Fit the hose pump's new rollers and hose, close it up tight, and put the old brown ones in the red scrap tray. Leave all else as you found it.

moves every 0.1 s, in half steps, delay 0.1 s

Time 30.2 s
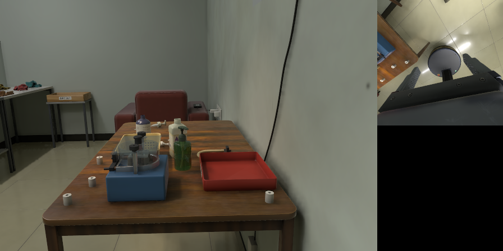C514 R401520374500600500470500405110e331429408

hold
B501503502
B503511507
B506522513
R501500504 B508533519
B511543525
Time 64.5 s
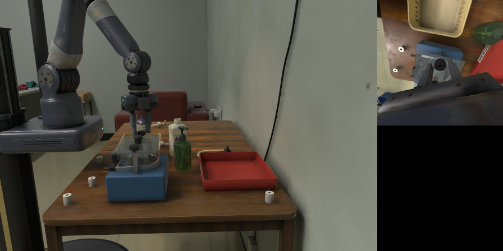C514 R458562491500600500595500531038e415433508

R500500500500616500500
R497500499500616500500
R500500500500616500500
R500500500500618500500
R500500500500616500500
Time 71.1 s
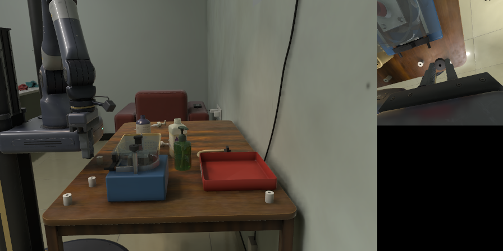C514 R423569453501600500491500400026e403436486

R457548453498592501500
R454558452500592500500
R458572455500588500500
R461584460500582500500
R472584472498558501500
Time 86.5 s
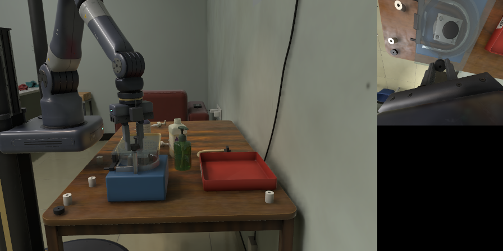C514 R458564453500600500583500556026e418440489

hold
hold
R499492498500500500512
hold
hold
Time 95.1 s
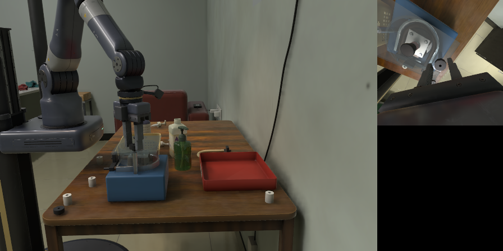C514 R458563453500600500565500424038e417440489

R498500501500612500500
R498498501500614500500
R498498501500614500500
R500500500500616500500
R500500500500612500500
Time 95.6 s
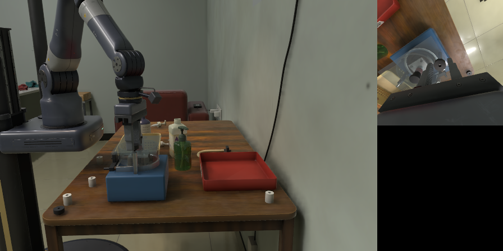C514 R458563453500600500466500406038e417440489

R500500500500614500500
R498500501500612500500
R498500501500612500500
R498500501500614500500
R500498500500614500500
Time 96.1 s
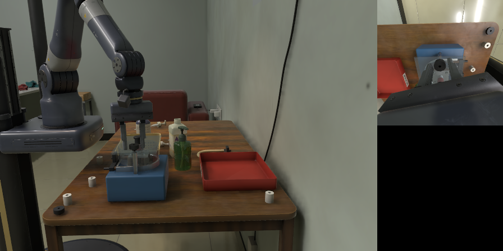C514 R458563453500600500402500483038e417440489

R500500500500614500500
R500500500500614500500
R498500501500614500500
R498498501500614500500
R500500500500612500500
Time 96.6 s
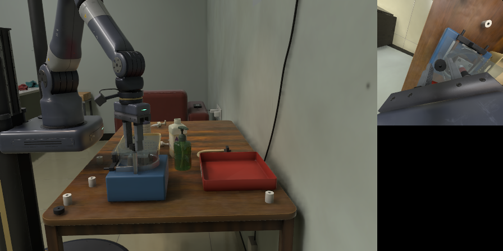C514 R458563453500600500437500578038e418440489

R500500500500614500500
R498500501500588500500
R498498501500546500500
hold
hold
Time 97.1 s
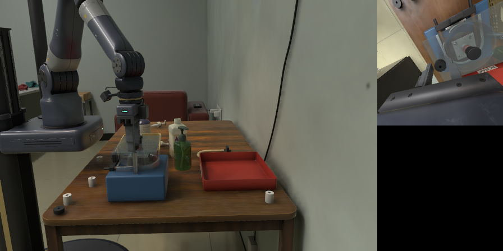C514 R458563453500600501514499599038e417440489

hold
R500500500500498500462
hold
hold
hold
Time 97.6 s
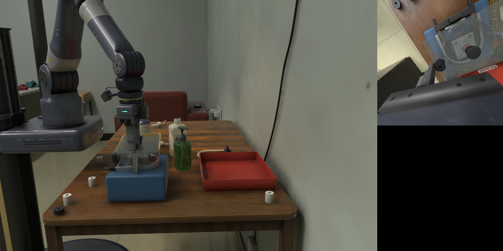C514 R458563453500600501514499599026e418440488

hold
hold
R498498501500476500500
R498498501500430500500
R498498501500398500500
R498498501500388500500
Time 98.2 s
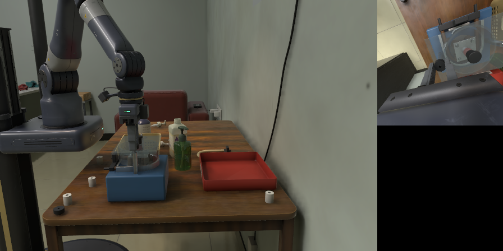C514 R458563453500600500491500600026e418440489

R498498501500386500500
R498498501500386500500
R498498501500386500500
R498496501500386500500
R498496501500388500500
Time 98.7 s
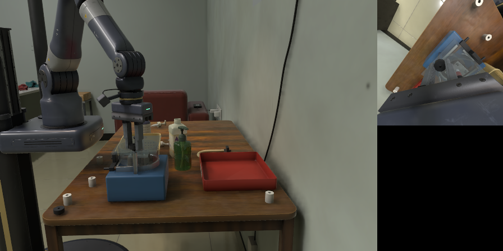C514 R458563453500600500405500531026e418440489

R498496501500388500500
R498496501502386499500
R498496501502386499500
R498496501500388500500
R498496501500386500500
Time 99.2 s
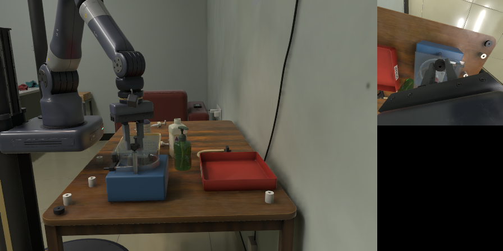C514 R458563453500600500419500441026e418440489

R498496501500388500500
R498494501500386500500
R498494501501384502500
R498494501501386502500
R498494501500388500500
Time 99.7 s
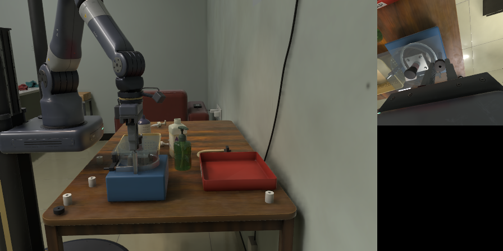C514 R458563453500600500512500401026e417440489

R498494501500386500500
R498494501501386502500
R498494501500386500500
R498494501500386500500
R498494501501386502500
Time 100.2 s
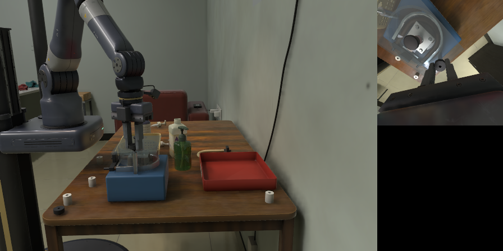C514 R458563453500600500592500462026e417440489

R498492501500384500500
R498492501500386500500
R498492501500412500500
R498492501500456500500
hold
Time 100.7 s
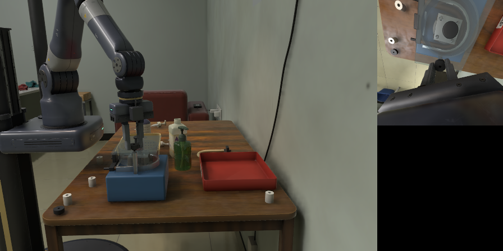C514 R458563453500600500583500556026e417440489

hold
R498492501500500500512
hold
hold
hold
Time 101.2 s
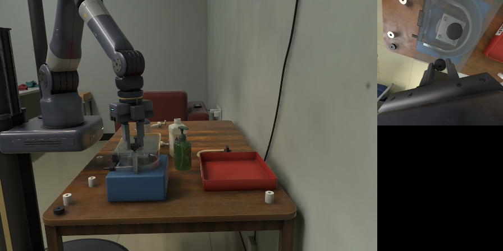C514 R458562453500600500580500561034e417440489

R500502500500508500500
R500502500500550500500
R498500501500592500500
R498500501500614500500
R498500501500618500500
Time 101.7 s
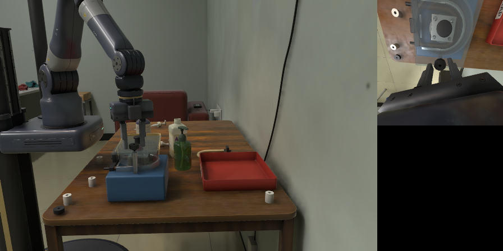C514 R458562453500600500595500530038e417440489

R498500501501616502500
R500500500501616502500
R500500500500616500500
R498500501500618500500
R498500501500618500500
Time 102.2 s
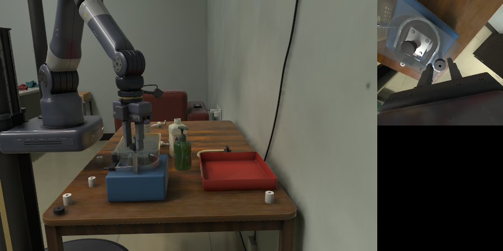C514 R458563453500600500571500429038e417440489

R500500500500618500500
R500500500500618500500
R498500501500616500500
R498500501500616500500
R500500500500618500500
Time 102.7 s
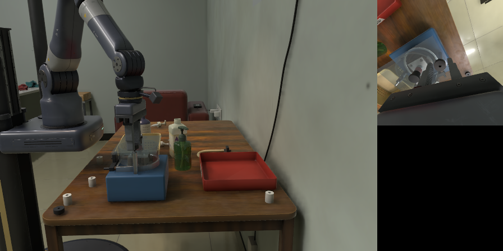C514 R458563453500600500460500409038e417440489

R500500500500618500500
R498500501500618500500
R498500501500616500500
R500500500500610500500
R500500500500570500500
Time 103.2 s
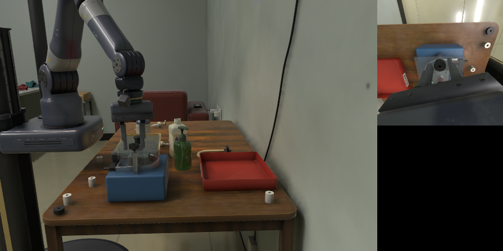C514 R458563453500600500401500483038e417440489

R498498501500526500500
R498498501500504500500
hold
R500500500500500500462
hold
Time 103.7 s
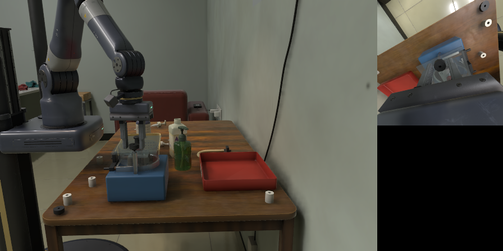C514 R458563453500600500401500514038e417440489

hold
hold
R498498501500492500500
R498498501500452500500
R498498501500412500500
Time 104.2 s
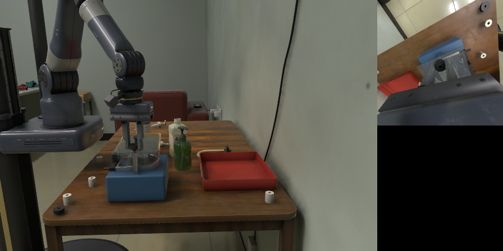C514 R458563453500600500401500512026e418440489

R498498501500394500500
R498496501500388500500
R498496501500388500500
R498496501500386500500
R498496501500388500500
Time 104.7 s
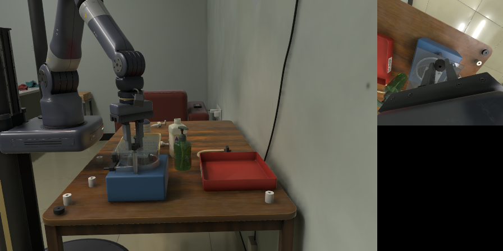C514 R458563453500600500440500420026e417440489

R498496501500390500500
R498496501500390500500
R498494501500386500500
R498494501500388500500
R498494501500388500500
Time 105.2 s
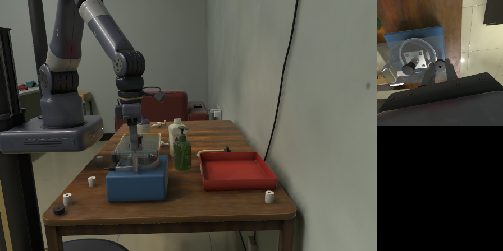C514 R458563453500600500528500404026e417440489

R497494499500388500500
R497494499500388500500
R497492499500388500500
R498492501500396500500
R498496501500436500500
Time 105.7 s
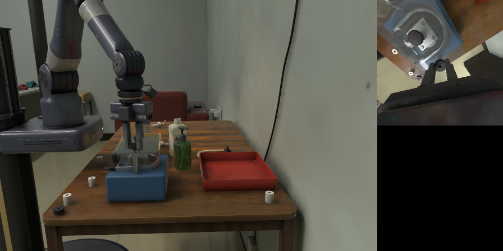C514 R458562453500600500597500477026e417440489

R500500500500476500500
hold
hold
R498482501
R497466499500504500500
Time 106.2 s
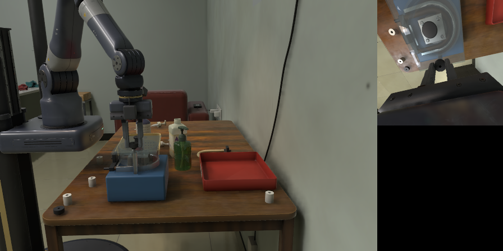C514 R458562453500600500600500506026e417440489

R485466495500522500500
R471476489500544500500
R455488482500568500500
R445500476501586502500
R440510472501598502500
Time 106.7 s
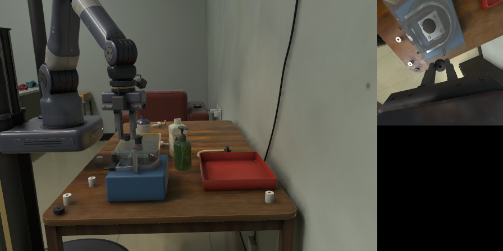C514 R452556450500600500597500475026e411436491

R438518473500600500500
R438528473498598501500
R439536475498596501500
R438554473500598500500
R440572477500594500500
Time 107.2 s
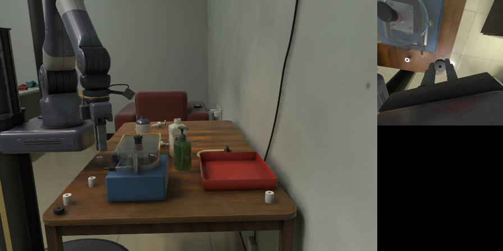C514 R436562443500600500539500408026e406437486

R452596481499576503500
R467614487498554501500
R483616494500528500500
R495602499
R501576502
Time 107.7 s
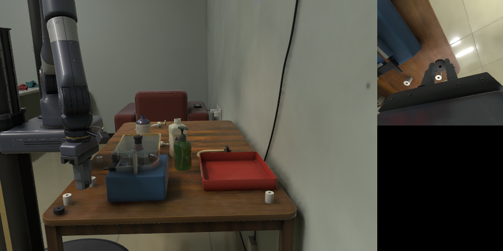C514 R425591438500600501479501402026e412455462

R501552502
R499534503
R500522500
R500510500
hold
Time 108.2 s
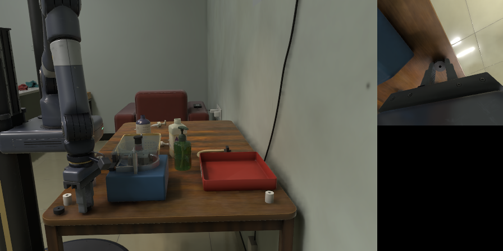C514 R425602438500600501480500402026e415462457

hold
R500500500500500500516
hold
hold
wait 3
R499500503
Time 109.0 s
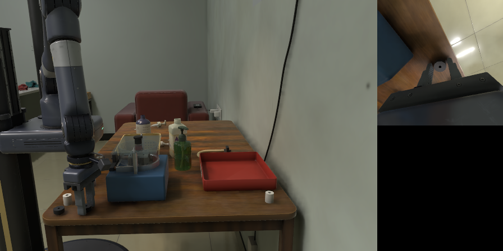C514 R425603438500600500480500402041e415463457

hold
R500486500
R500462500
R500434500
R499408503
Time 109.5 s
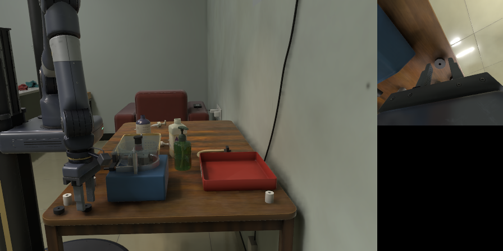C514 R425597438500600500480500402042e414460459

R504386507
R516378516500502500500
R531386533
R549398550500502500500
R566414566
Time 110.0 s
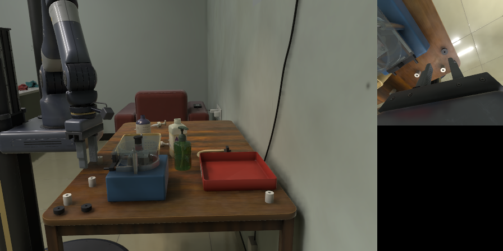C514 R430568443500600500479500402042e406440479

R576430581500502500500
R581452585502504499500
R586470589502504499500
R578490580
R561510562502502499500
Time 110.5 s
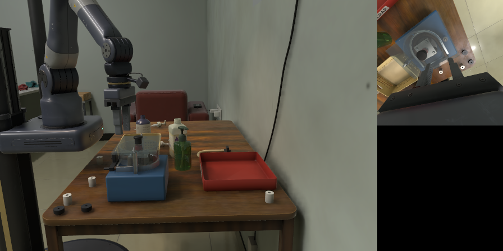C514 R451553465500600499476499403042e406432499

R538526538
R517536518
R502538503
R500534500500500500500
R500522500
